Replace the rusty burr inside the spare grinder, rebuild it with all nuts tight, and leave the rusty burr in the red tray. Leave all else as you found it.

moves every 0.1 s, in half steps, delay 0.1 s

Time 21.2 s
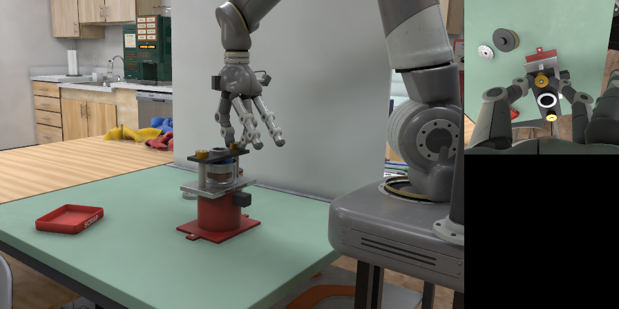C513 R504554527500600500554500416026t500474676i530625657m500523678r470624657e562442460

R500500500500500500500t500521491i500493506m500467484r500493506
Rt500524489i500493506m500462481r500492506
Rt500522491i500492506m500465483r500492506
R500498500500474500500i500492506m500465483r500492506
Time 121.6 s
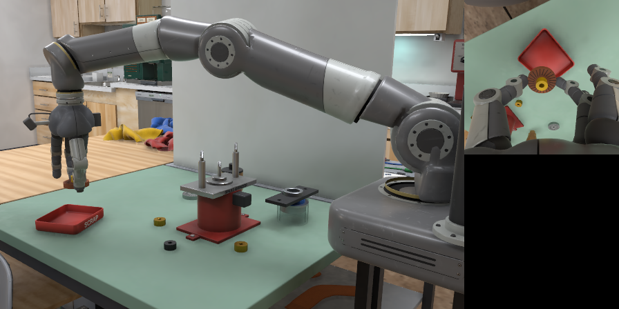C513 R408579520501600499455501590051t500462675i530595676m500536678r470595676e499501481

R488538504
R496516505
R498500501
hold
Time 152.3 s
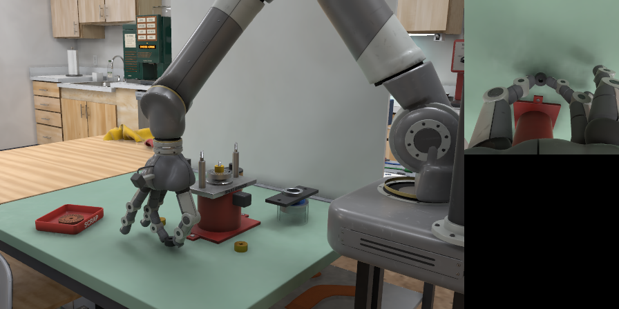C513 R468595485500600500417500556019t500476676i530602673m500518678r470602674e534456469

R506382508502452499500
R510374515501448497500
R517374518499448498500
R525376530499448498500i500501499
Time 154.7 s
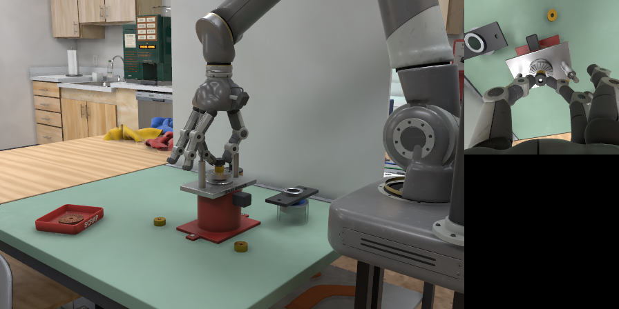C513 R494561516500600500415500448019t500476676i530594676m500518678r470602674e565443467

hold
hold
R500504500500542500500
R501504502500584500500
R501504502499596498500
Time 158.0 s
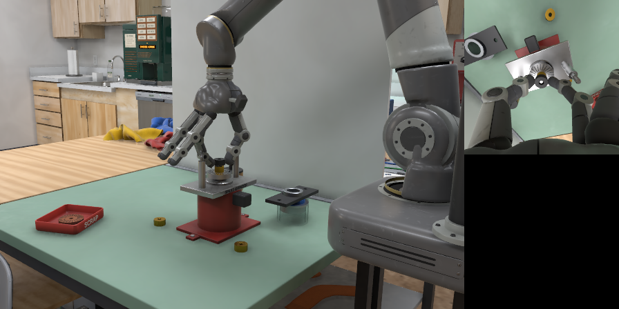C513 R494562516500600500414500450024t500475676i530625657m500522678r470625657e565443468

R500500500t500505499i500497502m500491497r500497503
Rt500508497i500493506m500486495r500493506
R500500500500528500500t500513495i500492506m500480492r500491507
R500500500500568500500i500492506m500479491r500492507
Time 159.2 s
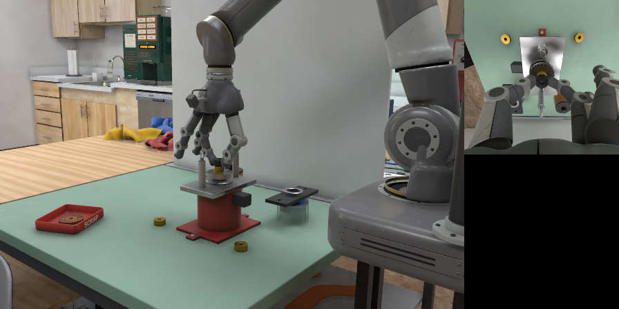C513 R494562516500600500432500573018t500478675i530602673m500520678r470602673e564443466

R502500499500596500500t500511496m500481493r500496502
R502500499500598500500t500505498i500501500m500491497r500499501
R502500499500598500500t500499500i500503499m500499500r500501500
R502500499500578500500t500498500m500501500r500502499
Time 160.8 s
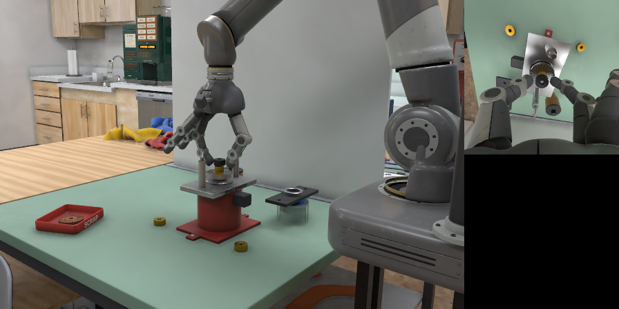C513 R494562515500600500408500539033t500471676i530625657m500527678r470623658e564443466

R501500502499404498500t500504500m500494499
R501500502499404498500
R500500500500416500500t500504500m500494500
R500500500501454502500t500504500m500496500
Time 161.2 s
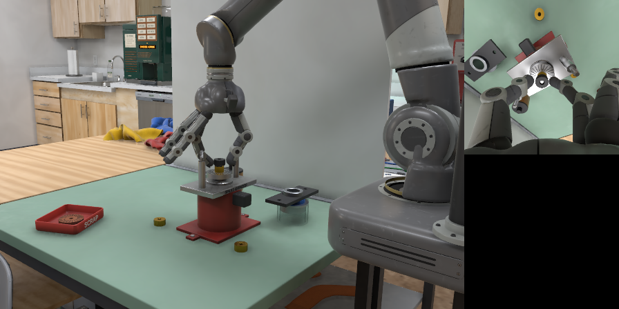C513 R494562516500600500406500466027t500473676i530621660m500524678r470624657e564443468

R500500500500486500500t500504500m500497500
Rt500504499i500502498m500493498r500499501
Rt500513495i500499500m500479491r500496504
R500500500500514500500t500520491i500496503m500467484r500493506
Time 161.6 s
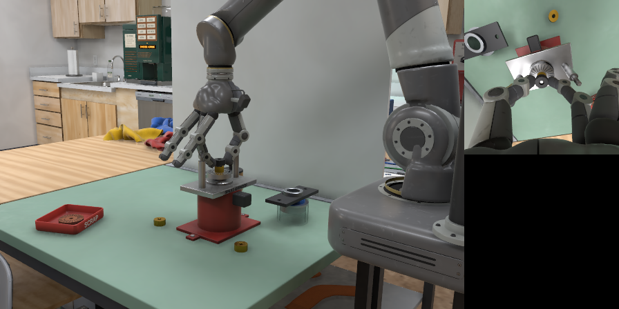C513 R494562516500600500415500447021t500477676i530621660m500521678r470624657e565443468

R500500500500552500500t500518492i500494505m500470485r500492506
R502498499500584500500t500519492i500495504m500470486r500492506
R502498499502596499500i500496503r500492506
R502498499502598499500i500496502r500492505
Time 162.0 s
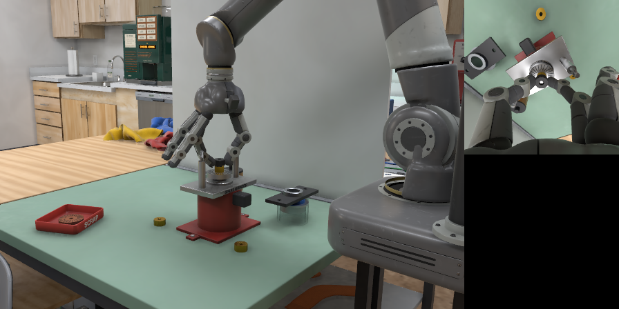C513 R494562515500600500402500480018t500478675i530613667m500519677r470616664e564443467

R502498499500598500500i500497502r500492505
R503498501500598500500t500518493i500498501r500492505
R503498501500596500500i500495503r500492505
R502498499500596500500i500496503r500492505
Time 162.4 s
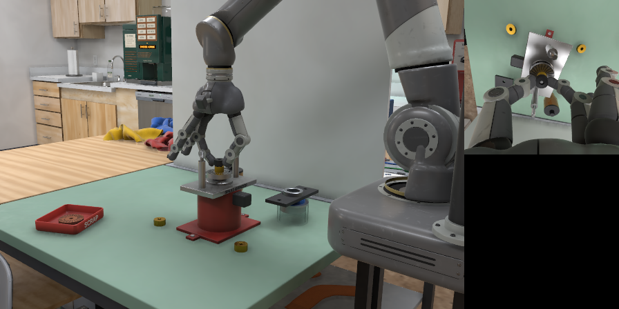C513 R494562516500600500415500553018t500478675i530609670m500519677r470607670e564443467

R502498499500598500500i500496503m500471487r500492504
R502498499500598500500
R504498498500598500500t500512496i500499500m500481493r500498501
R504498498500598500500t500503499i500501499m500495498r500503499
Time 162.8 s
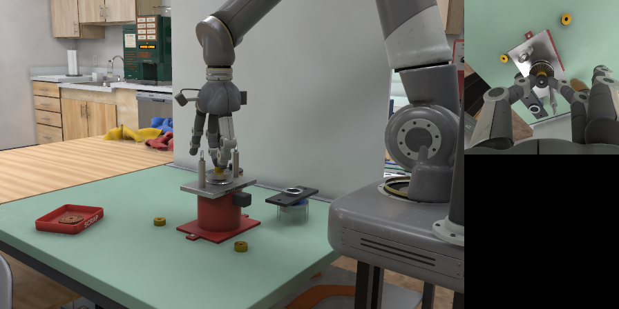C513 R494562516500600500474500596018t500478675i530604673m500519677r470597675e563443466

R504500498500590500500t500499500m500501500r500504498
R504500498500552500500t500498500i500506497m500502500
R502500499500506500500t500497500i500506497m500503500
R500500500500456500500t500496500i500504497
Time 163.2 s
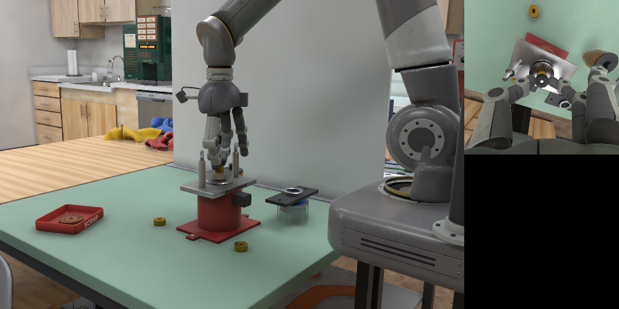C513 R494562515500600500533500594022t500477675i530601674m500522678r470600674e563443465

R500500500500420500500m500502500
R500500500500406500500i500505496m500503500r500509495
R500500500500404500500t500498500i500513491r500515491
R500500500499404498500i500522484m500502500r500518488
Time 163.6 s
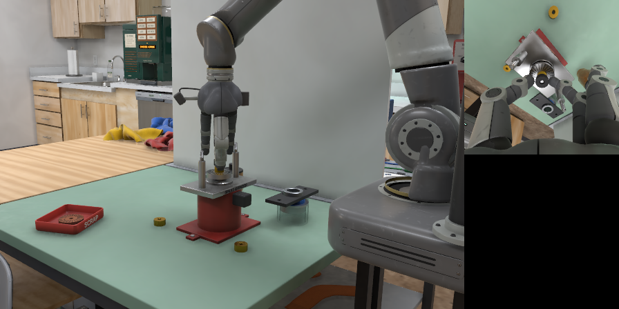C513 R494562516500600501484499599028t500473675i530601674m500525678r470602673e563443465

R502498499499404498500t500498500r500514489
R500498500500404500500i500512490m500501500r500510492
R500500500500404500500t500499501
R500500500500402500500i500505496r500503497
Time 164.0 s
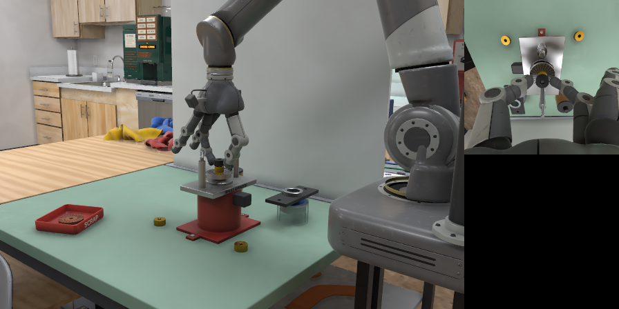C513 R494562515500600500421500562032t500471675i530620661m500526678r470621660e564443466

R500500500500404500500i500503497r500501499
R501500502500404500500t500504500i500507494m500496500
R501500502499404498500t500505500m500495500
R500500500499408498500t500506500
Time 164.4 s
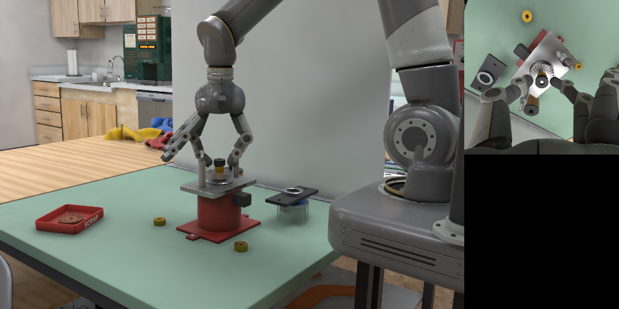C513 R494562515500600500400500491032t500471676i530619662m500526678r470624657e565443467

R500500500500438500500t500505500m500495500
R500500500500476500500t500505499i500500499m500493498r500499501
Rt500514495i500496503m500479492r500494505
Rt500522490i500493506m500467484r500493506
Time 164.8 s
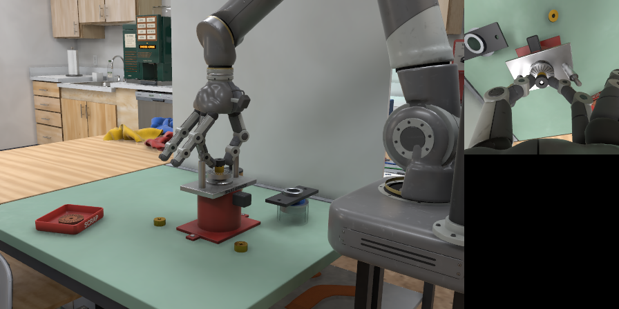C513 R494562515500600500415500447022t500477676i530624657m500521678r470624657e565443468

R500500500500504500500t500519492i500492506m500471487r500492506
R500498500500534500500i500492506m500473489r500492506
R500498500500574500500t500517494i500492506m500475490r500492506
R500498500501594502500t500516494i500492505m500476490r500492505
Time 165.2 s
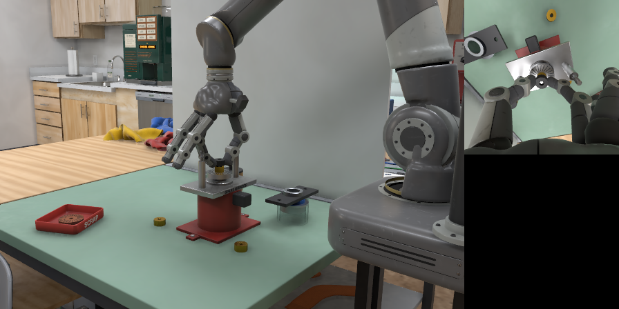C513 R494563515500600500410500457018t500478675i530615664m500519677r470616664e564443468

R500498500501596502500t500515494i500492505m500477490r500492505
R500500500500596500500t500514495i500492505m500479492r500492505
R501500502499598498500t500513495i500492505m500480492r500492505
R503498501500598500500i500492505r500492505
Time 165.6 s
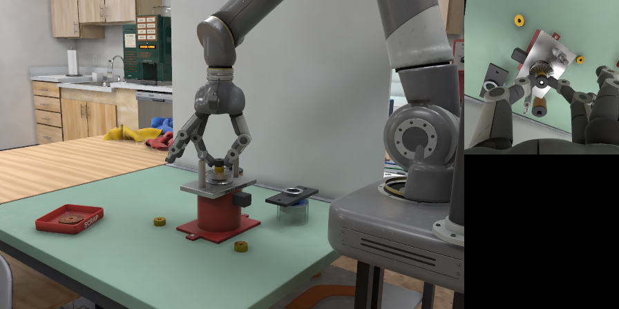C513 R494563515500600500404500528018t500478675i530607670m500520678r470606670e564443467

R503500501500598500500t500512496i500492504m500481493r500493504
R503500501500598500500
R503500501500596500500i500496502
R502500499500598500500t500510496m500484494
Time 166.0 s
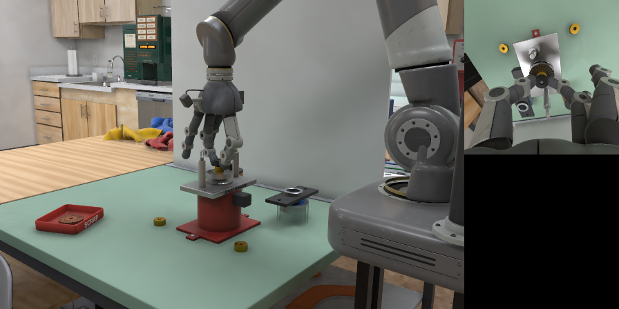C513 R494563516500600500449500586019t500478676i530597675m500520678r470598675e563443466

R504500498500598500500t500504499i500499500m500493498
R504500498500598500500t500499500i500502499m500501500r500501500
R504500498500570500500t500498500i500502499m500502500
Rt500497500m500503500
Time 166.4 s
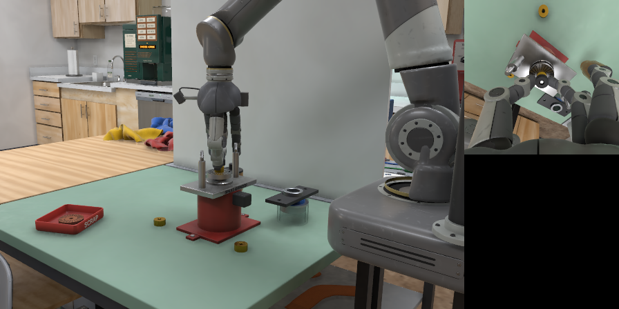C513 R494563516500600501522499598020t500477676i530596676m500521678r470598676e563443465

R502500499500474500500t500496500m500503500
R500500500499430498500t500495500i500511494m500504500r500511493
R500500500499408498500i500517490r500517489
R500500500500404500500i500518489r500518488
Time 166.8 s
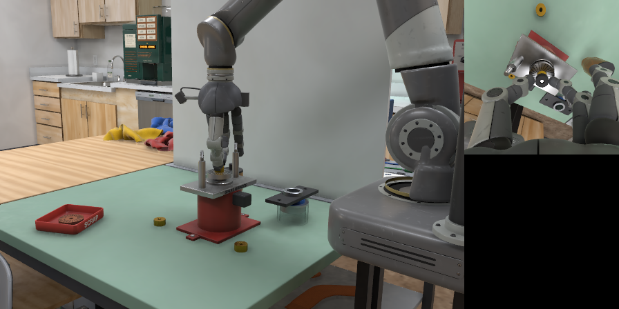C513 R494563515500600500509500600028t500474676i530599674m500525678r470600674e563443465

R500500500500404500500i500516489r500514490
R500498500500404500500i500511491r500510492
R500500500500404500500i500507494r500507494
R501500502500404500500i500503497
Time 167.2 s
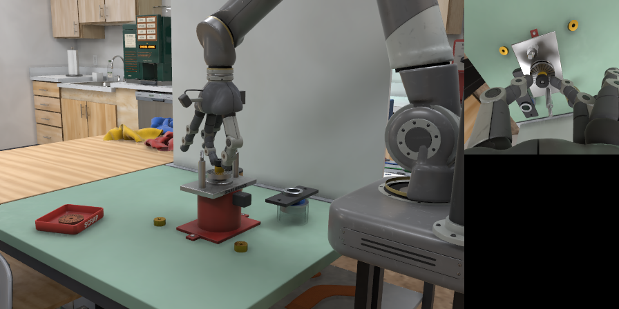C513 R494563515500600500440500580033t500471676i530621660m500527678r470620661e564443466

R501500502499404498500i500505496
R500500500499404498500r500501499
R500500500500404500500t500501500m500499500r500501499
R500500500500404500500t500505500m500495500
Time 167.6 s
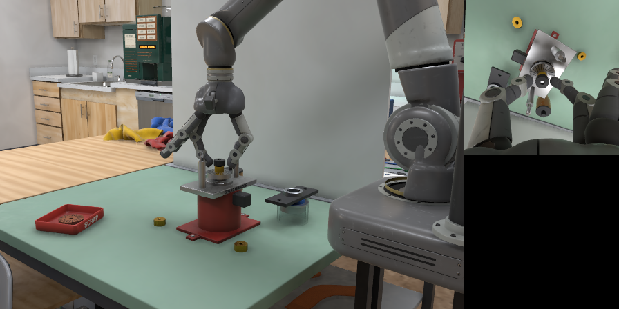C513 R494563516500600500402500518033t500471676i530623658m500527678r470624658e564443467

R500500500500404500500
R500500500500422500500t500505500m500495500
R500500500500460500500t500501500m500499500
Rt500507498i500498502m500489497r500498502
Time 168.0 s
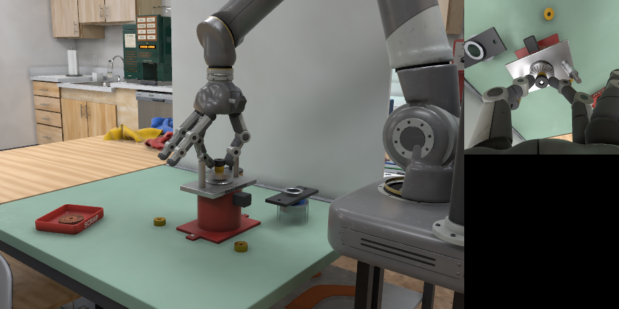C513 R494563515500600500413500451024t500475676i530625657m500522678r470625657e565443468

Rt500515495i500495505m500477491r500493506
Rt500522491i500493506m500467484
R500498500500520500500t500519492i500492507m500472486r500492506
R500498500500558500500t500518493i500492506m500474488r500492506
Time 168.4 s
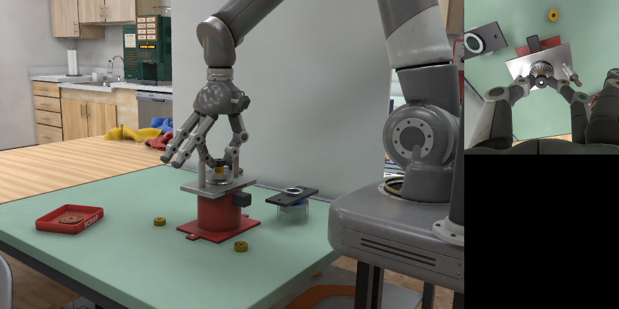C513 R494563515500600500415500447018t500478675i530621661m500519678r470620661e565443468

R502498499500588500500t500515494i500492506m500477490r500492506
R502498499500598500500t500514495i500492506m500478491r500492505
R503498501500598500500i500492505r500492505
R503498501500598500500m500479491r500492505
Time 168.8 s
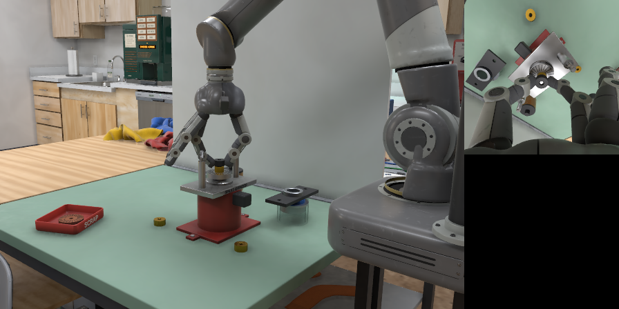C513 R494563515500600500400500502018t500478675i530612668m500519678r470611668e564443467

R502498499500598500500t500513496i500498501m500479492r500492505
R502498499500598500500t500512496i500496502m500480492r500492504
R503498501500598500500i500495503
R503500501500598500500t500511496m500481493r500496502
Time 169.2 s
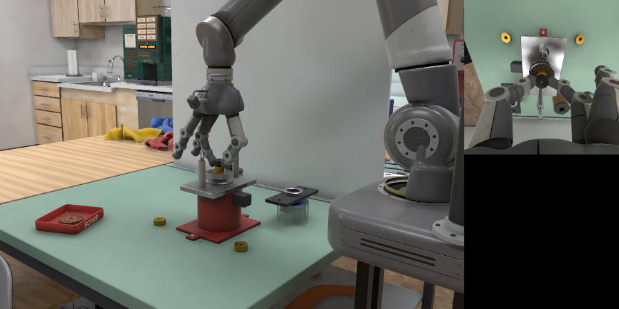C513 R494563515500600500429500570019t500478676i530606671m500520678r470601674e564443466

R502500499500596500500t500510496i500496502m500483493r500496502
R502498499500596500500t500505498i500499500m500490497r500498501
R504500500500598500500t500501500i500502499m500499500r500501499
R504500498500584500500t500499500m500501500
